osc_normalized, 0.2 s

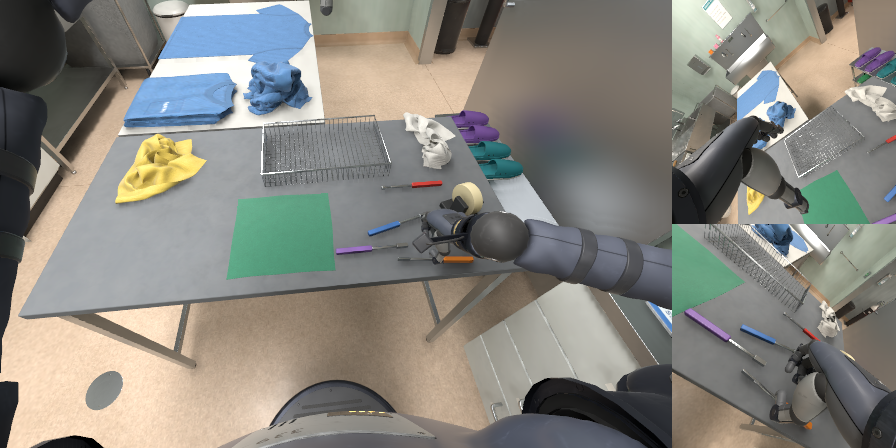R 425 -244 900, 0 0 -100, 100 3 0, 16, tips 17 25 106, 17 69 108, 6 44 75, -10 40 66, -21 39 60. L 610 -39 1310, 0 0 -100, -100 0 0, 96, tips 15 12 123, 21 -106 124, 4 -106 125, -13 -107 122, -28 -104 102. Base. Head -6 54. Camera 123 -8 1437, 58 -6 -81, -10 -99 0

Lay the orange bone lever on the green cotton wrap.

[-0.006, -0.044, 0.000, 0.001, 0.000, -0.023, 0.64, -0.001, -0.015, 0.002, 0.004, -0.009, 0.001, 0.000, 0.000, 0.000, 0.000, 0.000, 0.000, 0.000, 0.000, 0.000, 0.000, 0.000, 0.000, 0.000, 0.000, 0.000, -1.00, 0.000, 0.000, 0.000, 0.000, 0.000, 0.000, 0.000, 0.000, 0.000, 0.000, 0.000, 0.000, 0.000, 0.000, 0.000, 0.000, 0.000, 0.000, 0.000, 0.000]
